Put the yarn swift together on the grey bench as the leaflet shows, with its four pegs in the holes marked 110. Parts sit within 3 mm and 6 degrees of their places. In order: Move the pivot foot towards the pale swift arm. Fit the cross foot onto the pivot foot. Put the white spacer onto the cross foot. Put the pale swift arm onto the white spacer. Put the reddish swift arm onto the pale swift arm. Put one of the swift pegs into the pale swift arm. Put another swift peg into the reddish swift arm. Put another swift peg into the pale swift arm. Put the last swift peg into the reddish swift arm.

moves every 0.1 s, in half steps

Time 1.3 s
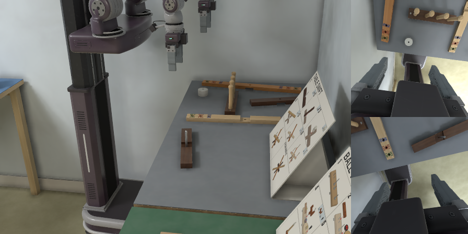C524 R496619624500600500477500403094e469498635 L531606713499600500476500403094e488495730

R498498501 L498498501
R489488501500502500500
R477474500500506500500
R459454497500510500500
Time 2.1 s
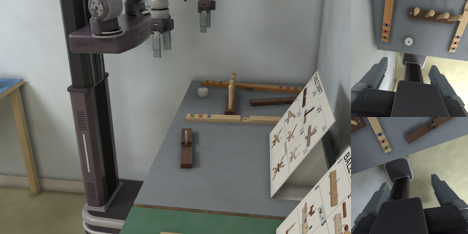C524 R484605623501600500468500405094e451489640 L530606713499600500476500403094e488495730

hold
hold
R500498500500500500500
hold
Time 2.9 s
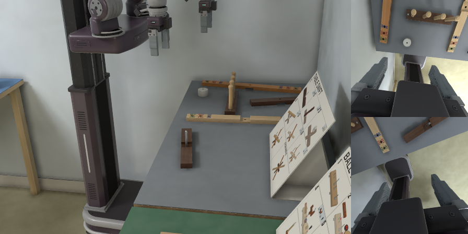C524 R482603621500600500465500406094e450489639 L531605711500600500475500403094e490495727

B528476457
B536468444
B541462435
B545459428
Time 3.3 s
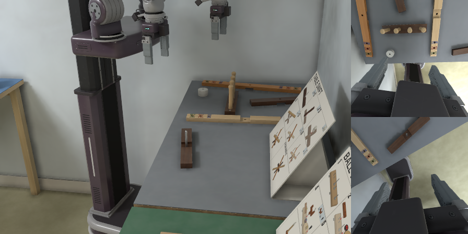C524 R480604593500600500449500414094e450489621 L544606673499600500458500409094e503495702

B547457425
B547457425
B544459429
B541463434
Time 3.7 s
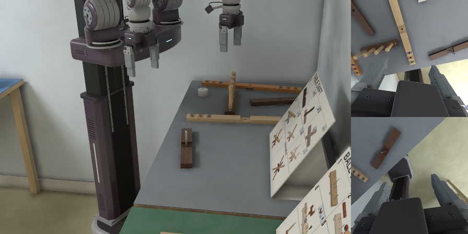C524 R470604562500600500432500427094e446489596 L549606626499600501440500420094e516495663

B535469444
B528476457
B519484471
B509493486
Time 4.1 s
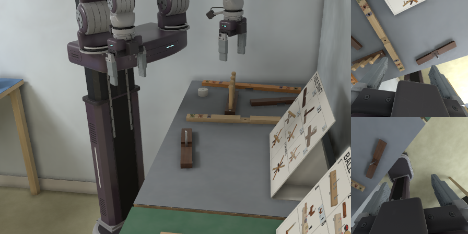C524 R461604547500600501425501434094e441488582 L547606602500600501431501427094e519495639

hold
hold
hold
hold
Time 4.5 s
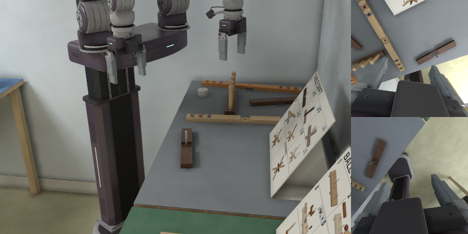C524 R461603548500600500424500435094e441489581 L547605603500600500431500428094e519495638

hold
hold
hold
hold
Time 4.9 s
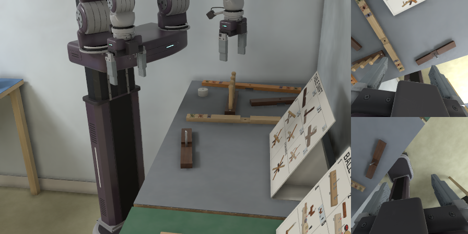C524 R461604547500600500424500435094e441489580 L547606602500600501431500428094e519495637

hold
hold
L484516489500508500468
L467534478500516500500
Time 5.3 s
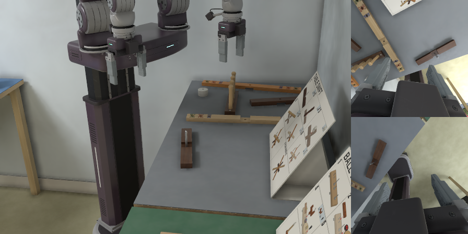C524 R461604547500600500424500435094e441489581 L545608601499600501428500430068e519496636

L447554466500526500500
L435570459498532499500
L430580455498536499500
L430582455498536499500
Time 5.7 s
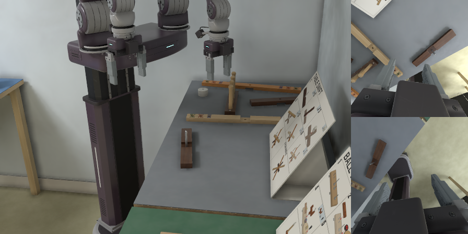C524 R461604547500600500424500435094e441489581 L533623592500600501414501448062e518503624

L430584455498536501500
L430588455498534501500
L433592458498534501500
L435596459498534501500
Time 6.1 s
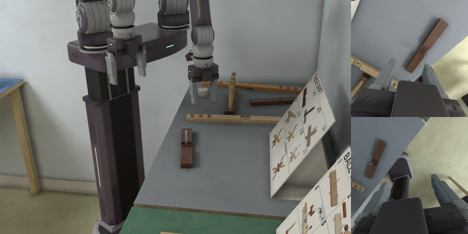C524 R461604547500600500424500435094e441489581 L519642582500600501404500471062e513517608

L438598462498532501500
L441600465498532501500
L447602468498530501500
L450602471498528501500
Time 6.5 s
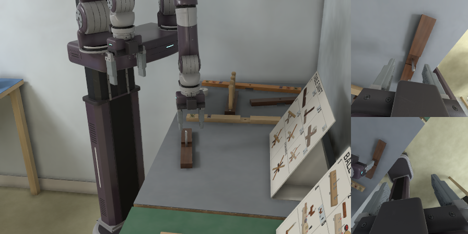C524 R461604547500600500424500435094e441489581 L509661575500600502400500490062e506536596

L462584479496522501500
L477562487496514499500
L488532497
L496510501498502501500
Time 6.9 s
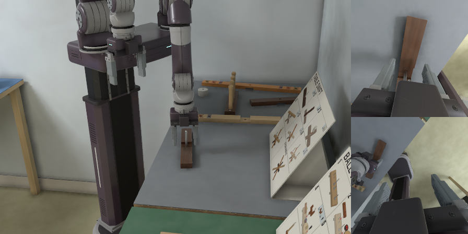C524 R461604547500600500424500435094e441489581 L503675572500600501400500501062e501550592

hold
hold
hold
hold
hold
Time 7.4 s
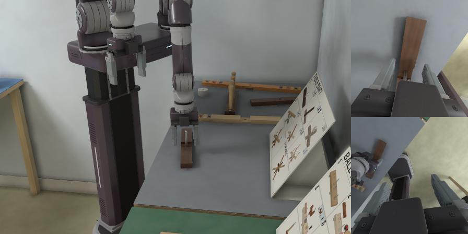C524 R461604547500600500424500435094e441489581 L503675572500600500400500502062e502550592

hold
L501496504
hold
hold
hold
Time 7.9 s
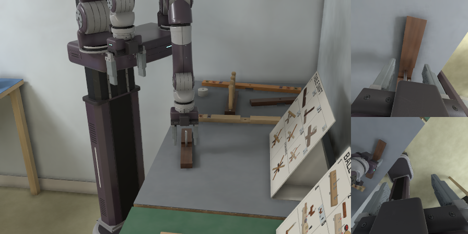C524 R461604547500600500424500435094e441489581 L503675572500600500400500502062e502550592

L501512502
L505526504
L505532504500502500500
L504532501
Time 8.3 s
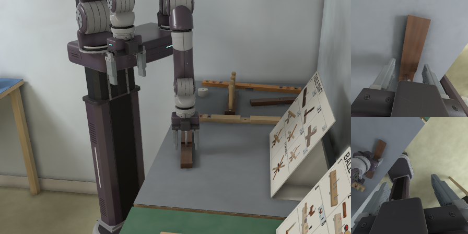C524 R461604547500600500424500435094e441489581 L504680572500600500400500502062e503554591

L501530502
L499524502
L499514502
hold
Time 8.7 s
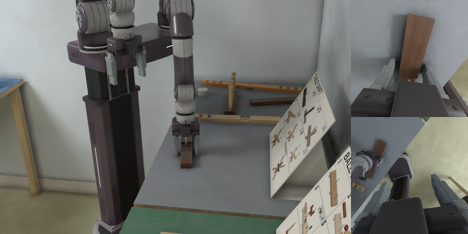C524 R461604547500600500424500435094e441489581 L504685572500600500400500502062e503559591

hold
hold
L499498502500500500460
L499498502501500498460
L499498502500500500460
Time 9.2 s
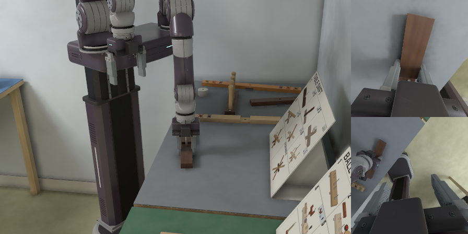C524 R461604547500600500424500435094e441489581 L504685572500600500400500502040e503559591

L499498502500500500490
L499490502500500500490
L499478502498500499490
L512466510500502500500
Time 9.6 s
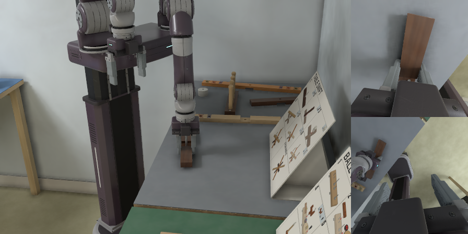C524 R461604547500600500424500435094e441489581 L504683572500600500400500502040e502557591

L531460521500508500500
L559462533500514500500
L584474547501520498500
L599486553502522499500
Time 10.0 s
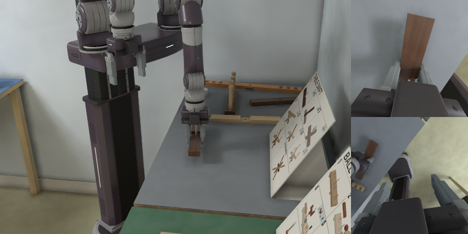C524 R461604547500600500424500435094e441489581 L515676578500600499401500512040e512550594

L603492556502524499500
L588496548501520498500
L564504537500514500500
L538508521502508501500
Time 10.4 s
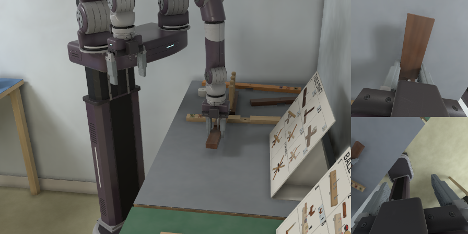C524 R461604547500600500424500435094e441489581 L533676588500600499404500526040e527549599

L516504509
L503500503500502500500
hold
hold
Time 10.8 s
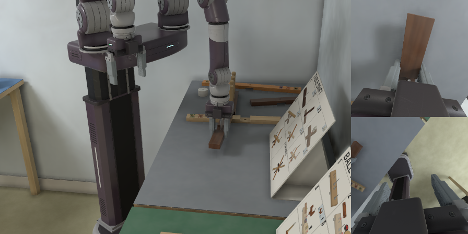C524 R461604547500600500424500435094e441489581 L535676589500600500404500528040e529550600

hold
L501516504
L501530504
L501532502
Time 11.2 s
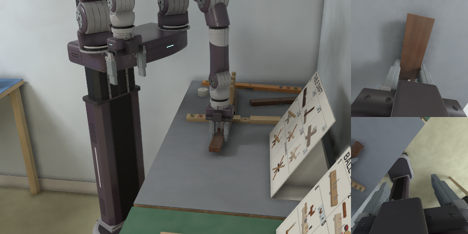C524 R461604547500600500424500435094e441489581 L535680589500600500404500529040e530553599

L500526500
L499518502
L499510502
L499504504
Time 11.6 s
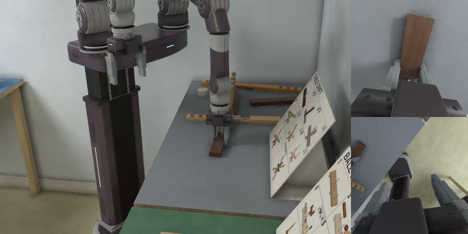C524 R461604547500600500424500435094e441489581 L535685589500600500404500528040e530558599

hold
hold
L499502502500500500522
hold
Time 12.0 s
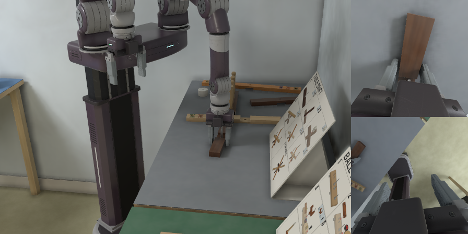C524 R461604547500600500424500435094e441489581 L535685589500600500404500529051e530558599

hold
hold
L499488502
L499468502
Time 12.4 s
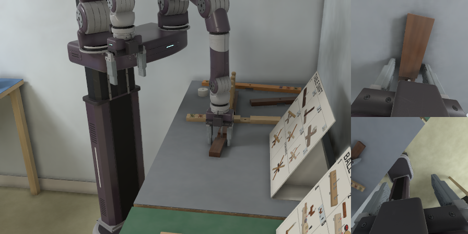C524 R461604547500600500424500435094e441489581 L535684589500600500404500528062e530557599

Re499500502 L503450518498494499500e508450502
Re499502502 L512440545500484500500e524436511
Re499502502 L525442574500472500500e542438528
Re499502502 L535450595500462500500e556448545
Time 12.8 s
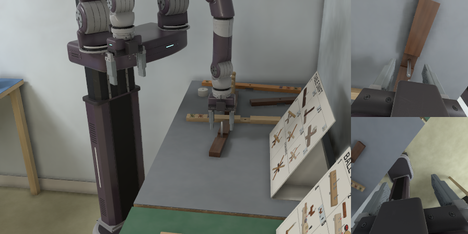C524 R461604547500600500424500435094e441489581 L538672599500600499401501514062e535545602

L543462606500456500500
L551472606502454501500
L558482602502452501500
L564488597502450501500
